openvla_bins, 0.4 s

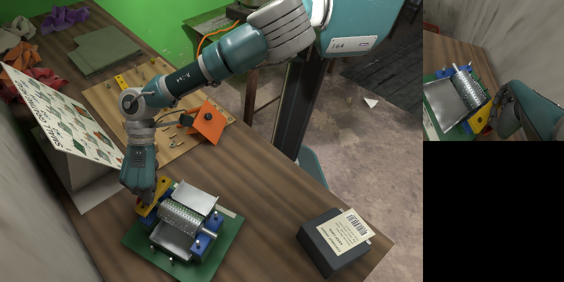R -142 127 712, 3 66 75, -9 75 -66, 0, tips 17 40 106, 18 58 108, 6 45 62, -10 43 56, -22 42 51. Base. Camera 1556, -2 -64 -77

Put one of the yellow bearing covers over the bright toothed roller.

128 132 132 128 128 128 0 128 128 128 128 128 128 128 128 128 128 128 128 128 128 128 128 128 128
